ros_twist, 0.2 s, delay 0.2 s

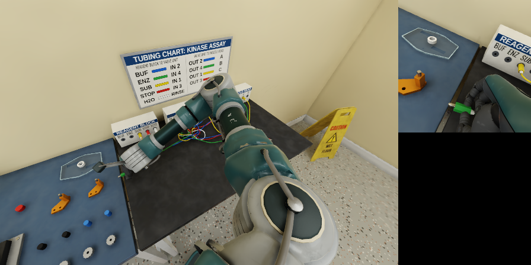R 534 -93 23, 4 32 -95, 95 -30 -6, 0, tips 16 36 105, 19 57 106, 6 45 62, -10 43 55, -22 42 51. Base. Head -49 46. Camera 106 -66 595, 45 -52 -72, -76 -65 0

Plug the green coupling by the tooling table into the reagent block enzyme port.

twist: {linear: {x: 0.002, y: 0.001, z: 0.001}, angular: {x: 0.00, y: 0.00, z: 0.00}}
gripper: {position: 0.000}
thumb: {thumb_x: 0.000, thumb_y: 0.000, thumb_z: 0.000}
index: {index_x: 0.000, index_y: 0.000, index_z: 0.000}
middle: {middle_x: 0.000, middle_y: 0.000, middle_z: 0.000}
ring: {ring_x: 0.000, ring_y: 0.000, ring_z: 0.000}
little: {little_x: 0.000, little_y: 0.000, little_z: 0.000}
cmd_vel: {linear: {x: 0.000, y: 0.000}, angular: {z: 0.00}}
head: {pan: 0.00, tilt: 0.00}
